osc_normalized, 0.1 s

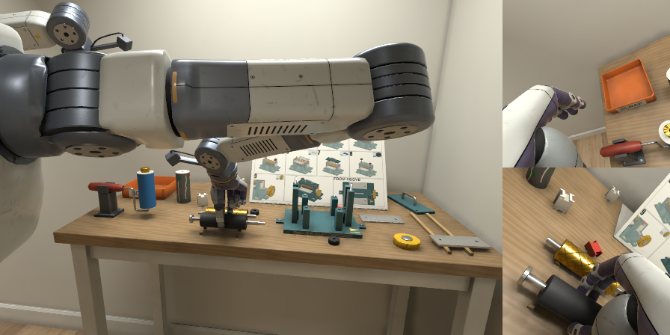R 378 -388 38, 0 1 -100, 95 -30 0, 29, tips 15 24 124, 24 68 125, 6 68 125, -9 40 61, -21 40 55. L 512 -97 276, 0 0 -100, -100 0 0, 96, tips 15 12 123, 21 -106 124, 4 -106 125, -13 -107 122, -28 -104 102. Base. Camera -299 -344 335, 96 -16 -24, -16 -99 1

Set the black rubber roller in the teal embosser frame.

[-0.020, -0.120, 0.079, 0.000, 0.000, 0.000, 0.69, 0.000, 0.000, 0.000, 0.000, 0.000, 0.000, 0.000, 0.000, 0.000, 0.000, 0.000, 0.000, -0.001, 0.001, -0.008, 0.000, 0.000, 0.000, 0.000, 0.000, 0.000, -1.00, 0.000, 0.000, 0.000, 0.000, 0.000, 0.000, 0.000, 0.000, 0.000, 0.000, 0.000, 0.000, 0.000, 0.000, 0.000, 0.000, 0.000, 0.000]
